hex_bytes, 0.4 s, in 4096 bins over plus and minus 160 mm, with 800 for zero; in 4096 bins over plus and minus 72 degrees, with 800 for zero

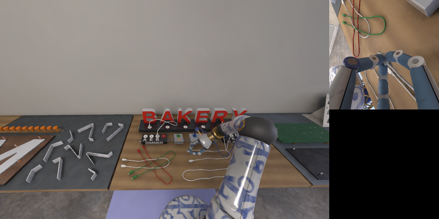R 175 647 445, -74 66 -12, 65 75 11, 6, tips 0 -8 143, 12 4 145, -12 4 145. Base. Camera 714, 0 58 82, 100 0 0

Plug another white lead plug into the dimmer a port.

8237A17F97E47F27FAFFF8008517CD7887BE7AC8767BE7AD800800800
